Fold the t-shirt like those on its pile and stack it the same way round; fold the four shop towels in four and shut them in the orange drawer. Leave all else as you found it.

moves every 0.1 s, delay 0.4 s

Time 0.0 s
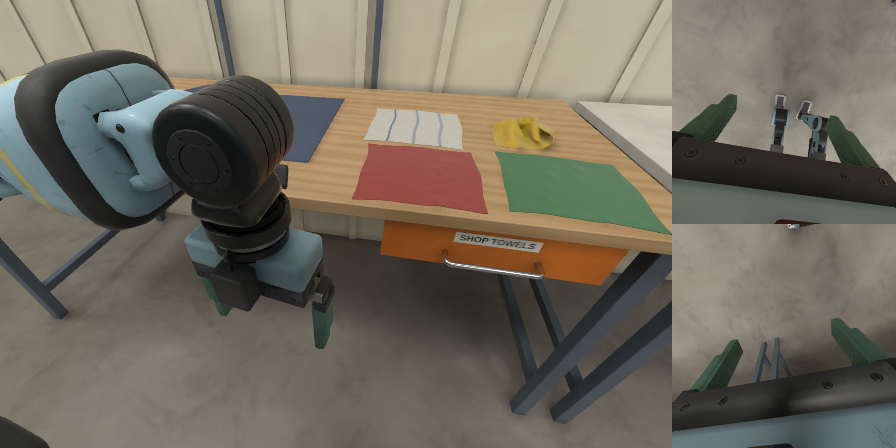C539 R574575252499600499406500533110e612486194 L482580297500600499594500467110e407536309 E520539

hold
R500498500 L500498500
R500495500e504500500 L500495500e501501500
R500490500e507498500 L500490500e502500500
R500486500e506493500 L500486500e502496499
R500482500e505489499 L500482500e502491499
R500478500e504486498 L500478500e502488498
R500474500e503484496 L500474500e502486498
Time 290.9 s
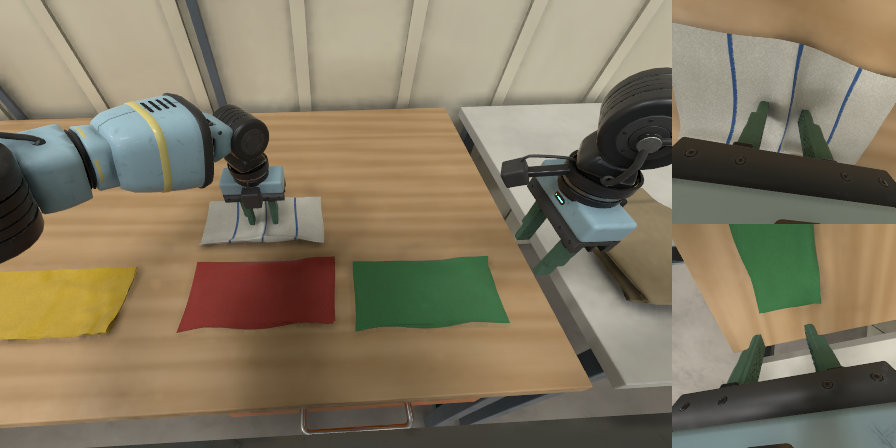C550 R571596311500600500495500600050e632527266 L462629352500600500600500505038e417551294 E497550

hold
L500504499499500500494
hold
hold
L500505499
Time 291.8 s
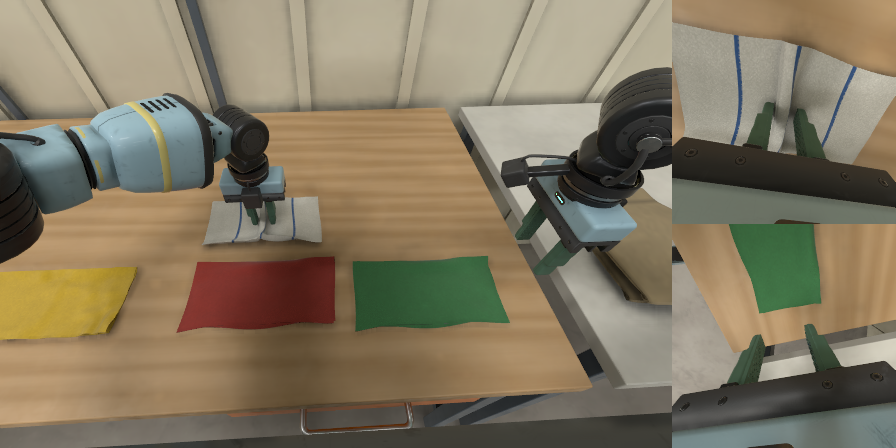C550 R571596311500600500495500600050e632527266 L462629352500600500600500506026e417551294 E497550

L499504499499500500493
hold
L500505500
hold
L500505499500500500495
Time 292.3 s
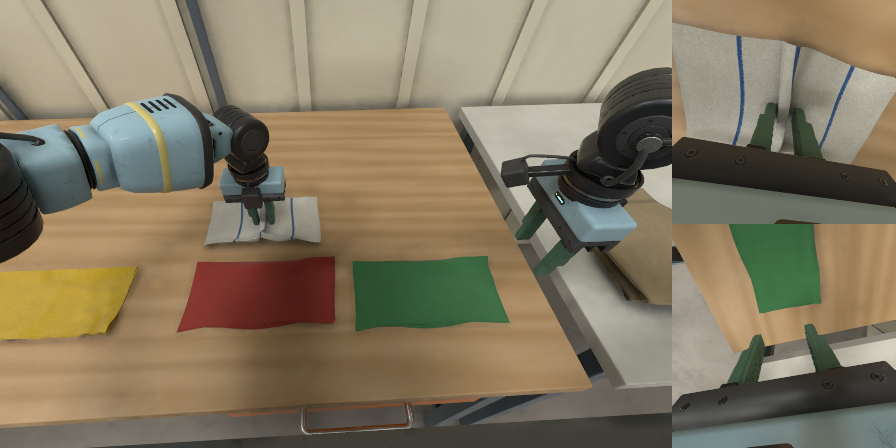C550 R571596311500600500495500600050e632527266 L462629352500600500600500506016e417551294 E497550

hold
hold
hold
L500504499500500500495
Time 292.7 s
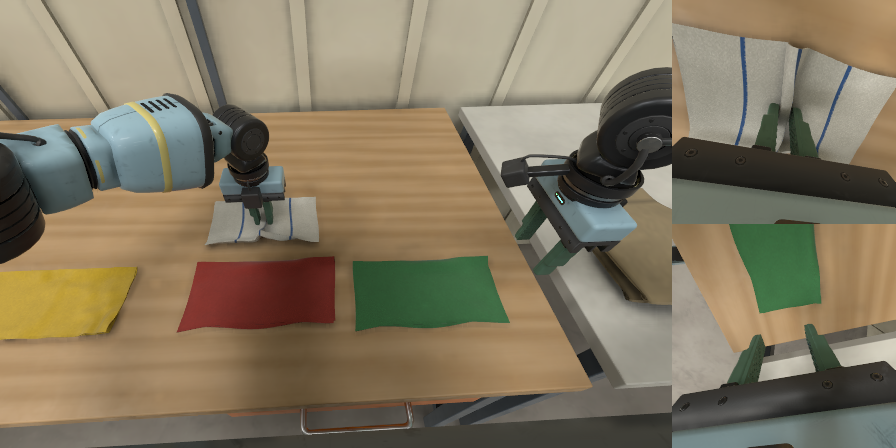C550 R571596311500600500495500600050e632527266 L462629352500600500600500506011e417551294 E497550

hold
hold
L500505499
L500505500499501500495
hold
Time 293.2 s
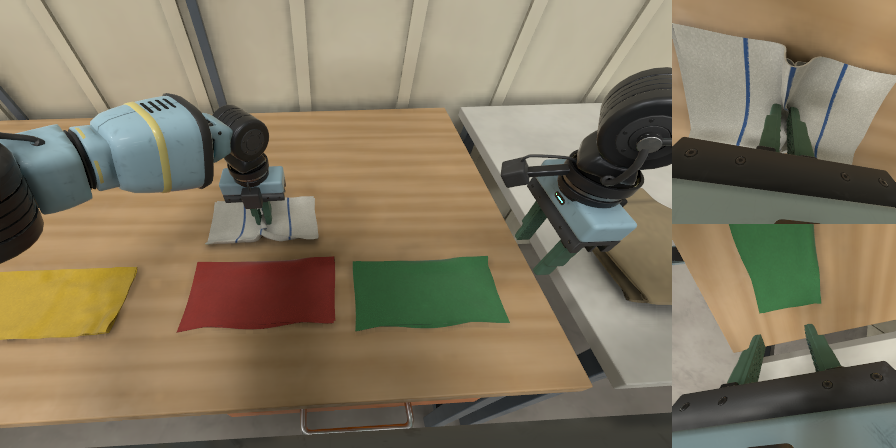C550 R571596311500600500495500600050e632527266 L462629352500600500600500506009e417551294 E497550

L500505499500500500500
hold
hold
hold
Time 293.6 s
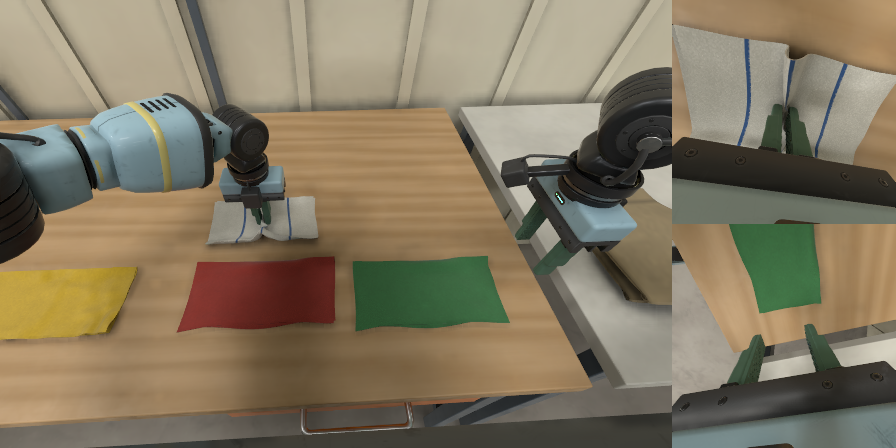C550 R571596311500600500495500600050e632527266 L462628352500600500600500505007e417551294 E497550

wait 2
L500496500
L500491499
L500484498
L500475499
L500471499
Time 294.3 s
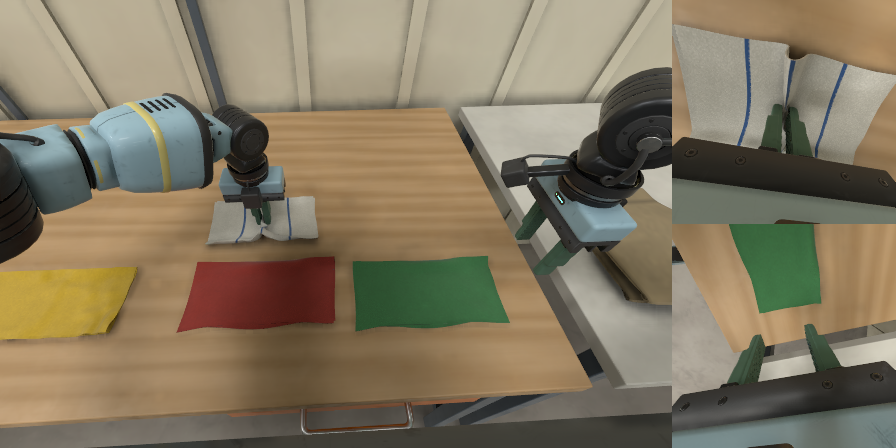C550 R571596311500600500495500600050e632527266 L462628352500600500600500506007e417551294 E497550

L501472498500500500490
L500472497e496482499
L500472496
L500472495
